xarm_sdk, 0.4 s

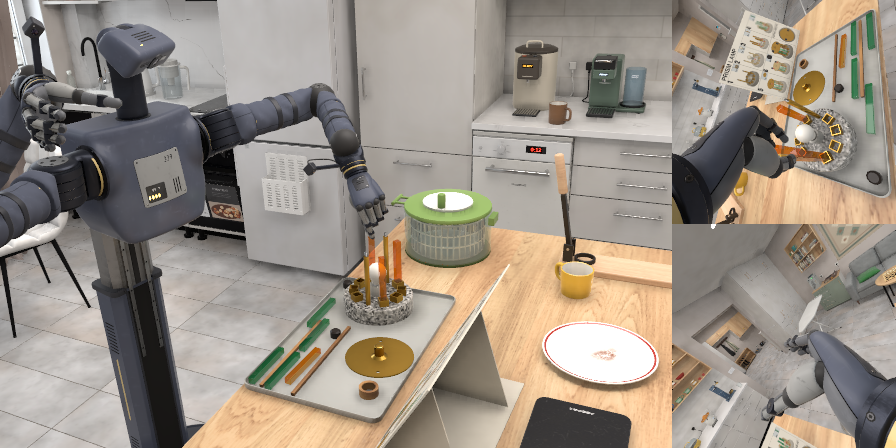R 517 -380 647, 95 29 -13, 30 -95 5, 96, tips 15 -12 123, 21 106 124, 4 106 125, -13 107 122, -28 104 102. L 487 308 190, 16 16 -97, -77 64 -2, 11, tips 15 -29 125, 16 -65 126, 7 -43 71, -10 -39 65, -21 -39 59. Camera 1409 -892 866, -60 70 -40, 77 63 -6
right.set_servo_cartesian([516.5, -379.7, 647.4, 160.5, -81.9, 36.8])
right.set_gripper_position(850)
right.move_thumb(14.9, -12.0, 123.1)
right.move_index(21.1, 105.6, 124.2)
right.move_middle(3.9, 106.3, 125.3)
right.move_ring(-12.5, 106.7, 121.6)
right.move_little(-28.2, 104.4, 102.2)
left.set_servo_cartesian([486.8, 308.2, 190.0, -178.9, 12.9, -129.5])
left.set_gripper_position(94)
left.move_thumb(15.1, -28.8, 124.6)
left.move_index(15.5, -65.4, 126.0)
left.move_middle(6.5, -43.4, 71.4)
left.move_ring(-9.7, -39.5, 65.0)
left.move_little(-21.2, -39.1, 59.2)

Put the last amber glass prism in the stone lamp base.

right.set_servo_cartesian([517.2, -380.4, 646.9, 160.8, -81.9, 36.6])
left.set_servo_cartesian([487.7, 216.7, 198.6, -178.5, 4.6, -118.3])
left.set_gripper_position(95)
left.move_thumb(15.3, -28.6, 124.6)
left.move_index(15.5, -65.1, 126.0)
left.move_middle(6.5, -43.4, 73.4)
left.move_ring(-9.7, -40.5, 66.0)
left.move_little(-20.9, -39.2, 59.2)
